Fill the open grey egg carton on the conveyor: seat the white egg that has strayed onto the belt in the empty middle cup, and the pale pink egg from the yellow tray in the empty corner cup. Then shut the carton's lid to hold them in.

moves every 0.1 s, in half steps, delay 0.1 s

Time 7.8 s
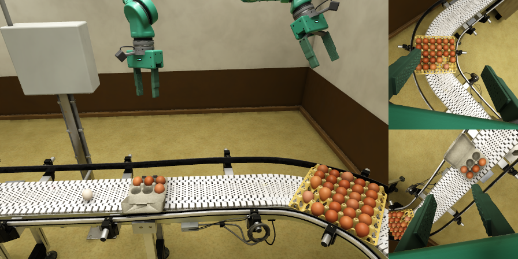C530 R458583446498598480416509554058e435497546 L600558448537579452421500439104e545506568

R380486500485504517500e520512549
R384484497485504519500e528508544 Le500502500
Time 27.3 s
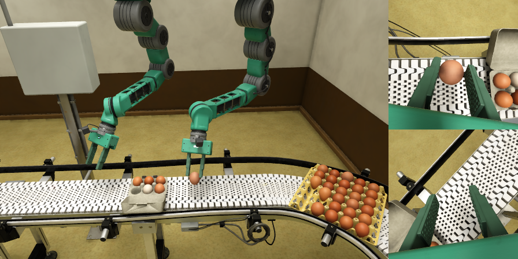C530 R398656448465579449417499556050e458595567 L493664440486580442403501525039e570609542

L382498512500532500500
L387500513500530500500
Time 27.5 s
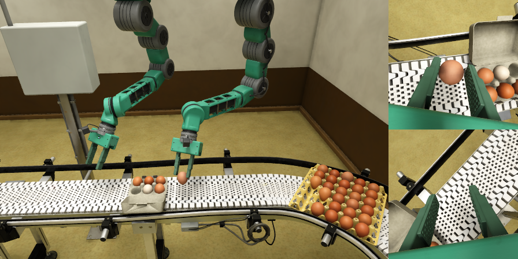C530 R398656448465579449417499556050e458595567 L481664441479580444407500536039e566610537

L387502513500530500500
L391504512502532502500
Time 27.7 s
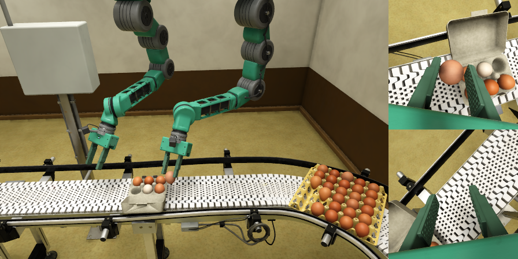C530 R398656448465579449417499556050e458595567 L468664442473580447411501546039e561610533

L395508514502536502500
L403510512500536500500
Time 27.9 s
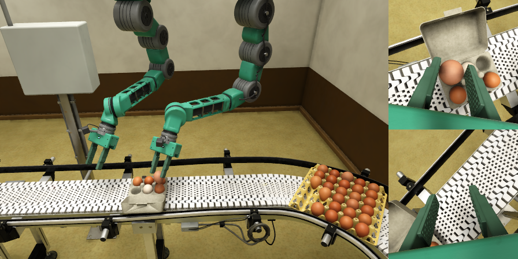C530 R398656448465579449417499556050e458595567 L457664443467580450417500556039e555610529

R500500500 L415514512500534500500
L427514510500532502500
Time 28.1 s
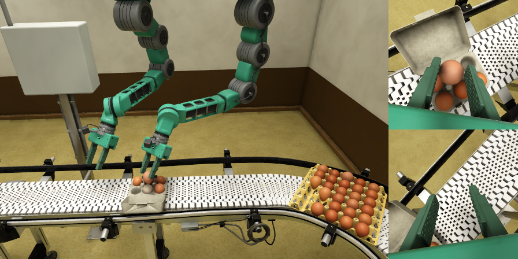C530 R398656448465579449417499556050e458595567 L447665445461581455425501566039e550610525

L449512509500524502500
L470506505500514500500
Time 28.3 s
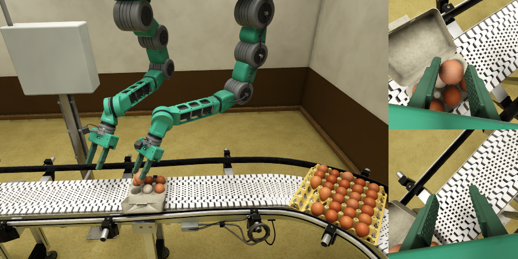C530 R398656448465579449417499556050e458595567 L438667446456580460433500574039e545609522

L486504502500506500500
hold
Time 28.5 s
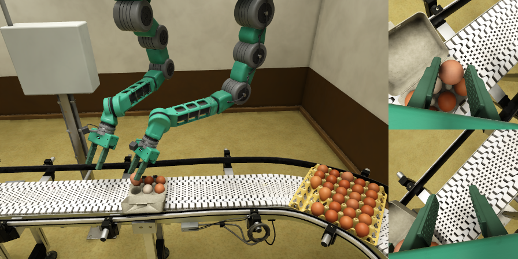C530 R398656448465579449417499555050e458595567 L435668446454580463437500578039e543609521

hold
hold
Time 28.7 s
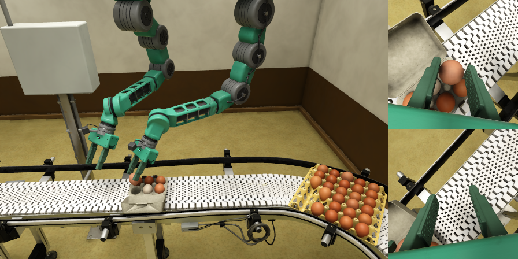C530 R398656448465579449417499555050e458595567 L434668446453580463438500578039e543608521

L500510500
L500522500
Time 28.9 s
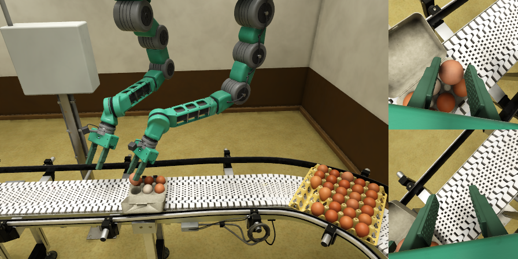C530 R398656448465579449417499555050e458595567 L434668446453580463438500578039e543609521

L500538500
L500544498
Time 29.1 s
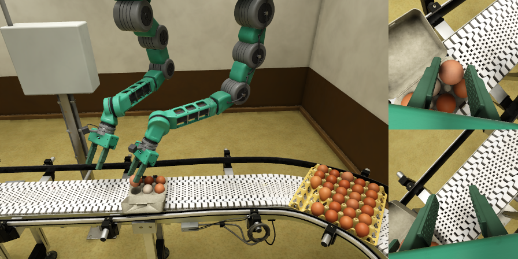C530 R398656448465579449417499555050e458595567 L434671446453580463438500578039e543609521

L500546498
L498538500
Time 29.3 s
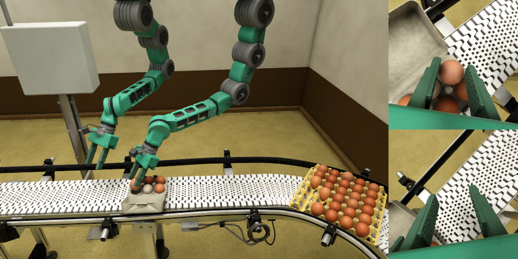C530 R398656448465579449417499555050e458595567 L434676446454580463438500578039e542608520

L500528500
L500520500
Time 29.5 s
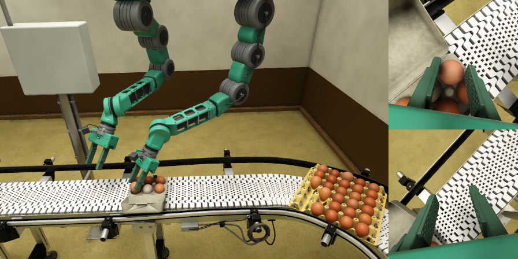C530 R398656448465579449417499555050e458595567 L434680446453580463438500578039e541608520

L500512500
L500504500
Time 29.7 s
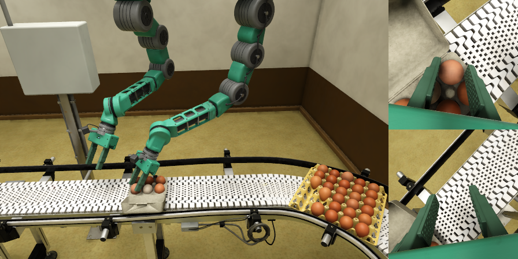C530 R398656448465579449417499555050e458595567 L434682446453580463438500578039e541608519

hold
hold
L500500500502500500510
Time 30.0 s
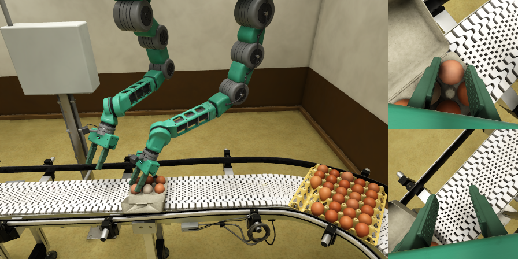C530 R398656448465579449417499555050e458595567 L434682446453580463438500578039e541608519

L500500500502500500508
L500500500500500500500
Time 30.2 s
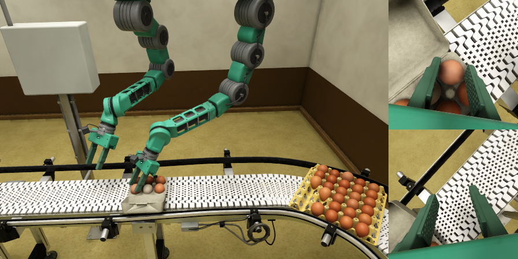C530 R398656448465579449417499555050e458595567 L434682446453581464438500578039e541608519

hold
hold
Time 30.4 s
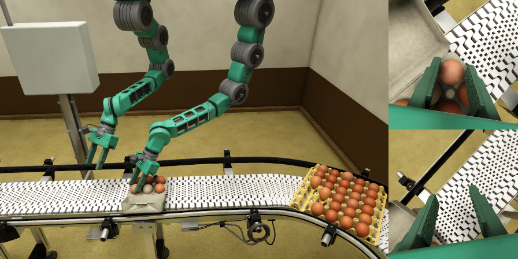C530 R398656448465579449417499555050e458595567 L434682446453580463438500578040e541608519

hold
hold
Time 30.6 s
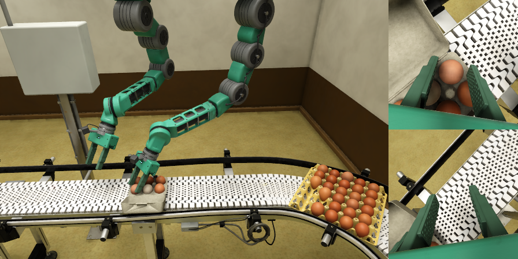C530 R398656448465579449417499555050e458595567 L434682446453580463438500578047e541608519

hold
L502492502
L502480502
